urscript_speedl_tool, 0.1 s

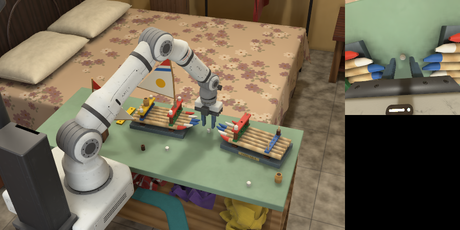R 94 1112 1428, 0 100 1, 88 0 -48, 33. Camera 1154, -3 59 80, 100 6 0

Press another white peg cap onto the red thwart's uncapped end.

speedl(in_tool([-0.002, -0.002, 0.066, 0.00, 0.00, 0.00]), a=5)
rq_move(179)
